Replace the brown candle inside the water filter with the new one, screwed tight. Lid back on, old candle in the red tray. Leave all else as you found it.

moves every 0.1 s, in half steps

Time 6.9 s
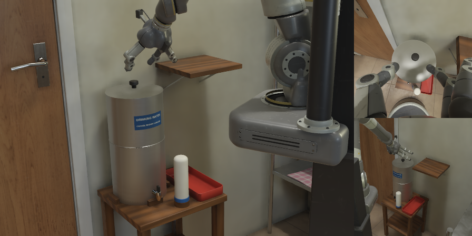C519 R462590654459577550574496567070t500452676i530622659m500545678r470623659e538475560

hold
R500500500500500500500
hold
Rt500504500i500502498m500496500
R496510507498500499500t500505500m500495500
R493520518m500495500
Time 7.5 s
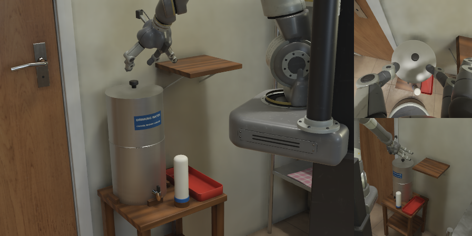C519 R462590655459577549574496567065t500454676i530622660m500543678r470623659e537475560

R488532527497502497500t500505500i500503497m500495500
R488538531495502496500t500505500m500495500
R486538530497502497500t500505500m500495500
R487536528498502499500t500505500m500495500
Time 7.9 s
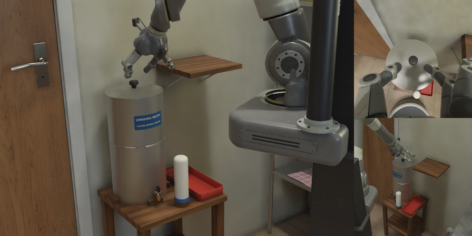C519 R459598661462579548575496566055t500459676i530621660m500538678r470623659e530479568

R489532522t500505500m500494500
R489528517498500499500t500505500m500494500
R490524515t500505500m500494500
R491522511t500505500m500494500
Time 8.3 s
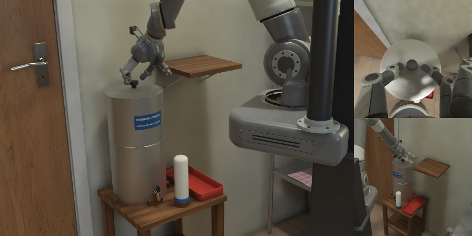C519 R457605666463580547575496566043t500465676i530621660m500531678r470623659e525482575

R494518508t500505500m500494500
R495512506t500505500m500494500
R496506505t500505500m500494500
Rt500505500m500494500
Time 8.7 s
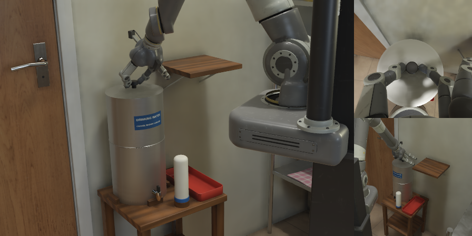C519 R455608667463580547575496566031t500470676i530621660m500524678r470623659e524484578

Rt500505500m500494500
Rt500501500m500498500
Rt500509497i500502498m500485494r500499500
R502500501t500519493i500498501m500472487r500496503
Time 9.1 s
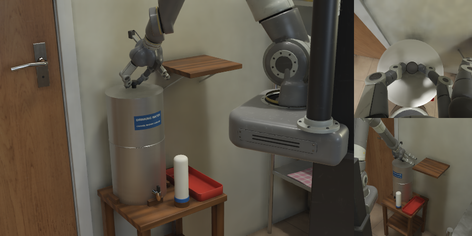C519 R455608667463580547575496566026t500472676i530620661m500521678r470621660e524484578

Rt500526490i500495504m500463481r500493506
Rt500525490i500493505m500465482r500493505
Rt500525490i500495504m500464482r500495504
Ri500497502r500495503
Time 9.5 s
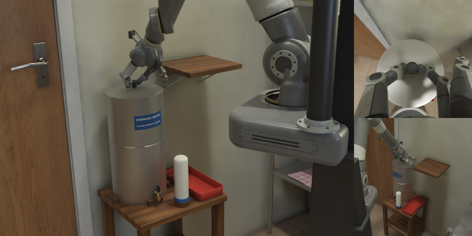C519 R456608667463580547575496566024t500473676i530609670m500520678r470612667e524484579

R500498500i500499500r500493504
R500492500r500495503
R500482500i500501499r500493504
R501466498r500493504
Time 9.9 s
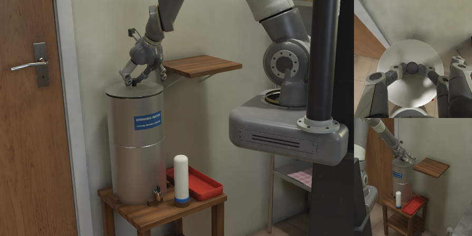C519 R456606667463580547575496566024t500473676i530603673m500520678r470605672e524483577

R501454498
R504438501
R511428509500502500500r500496502
R531432522500508500500
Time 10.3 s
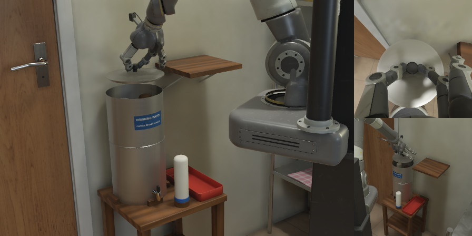C519 R457592669463580548576496565024t500473676i530603673m500520678r470599675e526480569

R552446537501512498500
R570472550501516498500
R583490560500518500500
R589498562500520500500
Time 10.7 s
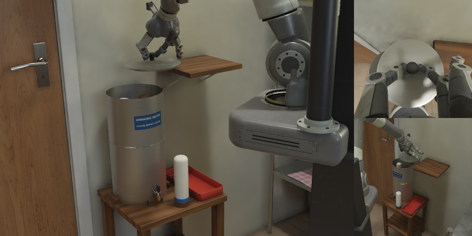C519 R474587680470580552584496555024t500473676i530603673m500520678r470598675e530478568

R589498562500520500500
R586500560500520500500
R586500560501520498500
R583498557501518498500
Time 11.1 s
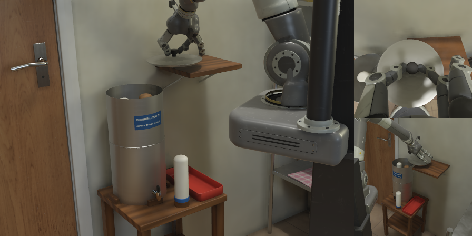C519 R491587692477580556590496543024t500473676i530603673m500520678r470598675e531479574

R578498553500516500500
R572498548500516500500
R563500543500514500500
R551506536501512498500
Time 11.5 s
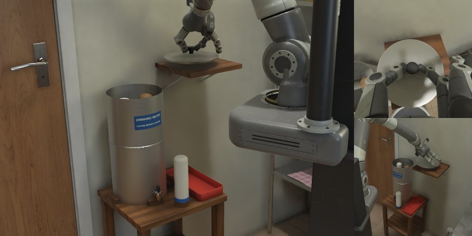C519 R508587705484580558595496531024t500473676i530603673m500520678r470598675e532481580

R541514529501510498500
R525522517
R511526506502502501500
R504522501
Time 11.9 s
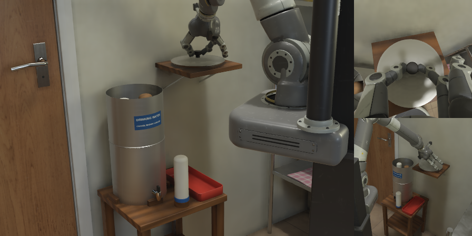C519 R513592708486580559596496528024t500473676i530603673m500520678r470598675e531483585

R501514498
hold
hold
R500502500t500519493i500504498m500472488r500499500
R500500500t500506498i500501499m500490497
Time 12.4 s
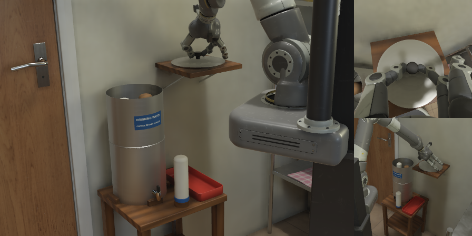C519 R513593708486579559596496528024t500473675i530603673m500521678r470597676e532483586

R500498500t500499500i500501500m500501500r500501500
R500492500t500498500i500499501m500502500r500501500
R498482499t500497500i500496503m500503500
R498470496t500496500m500503500
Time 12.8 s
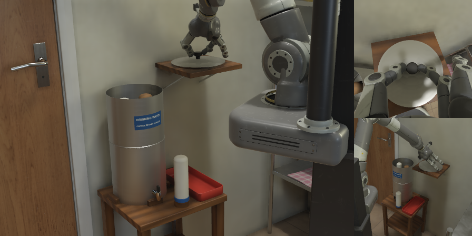C519 R513591708486580559596496528029t500471676i530604673m500523678r470598675e532483585

R494458488t500488500i500510493m500514500r500513492
R486452479t500483500i500510493m500519500r500519488
R481454469t500487500i500518487r500520487
R479460465i500513491r500515489
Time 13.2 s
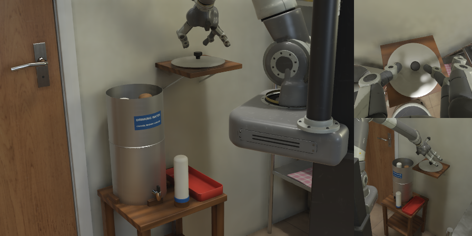C519 R510581704486579559596496528059t500457676i530607671m500539678r470614666e532480576

R481470469r500509492
R486478476t500499500i500514489r500506495
R493488489i500509492
Rr500502498
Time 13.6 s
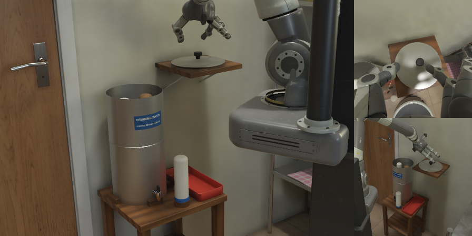C519 R508576698486579559596496528064t500455676i530622660m500543678r470624657e533478570

hold
hold
Rr500504497
Rt500493503i500496504m500507502r500501499
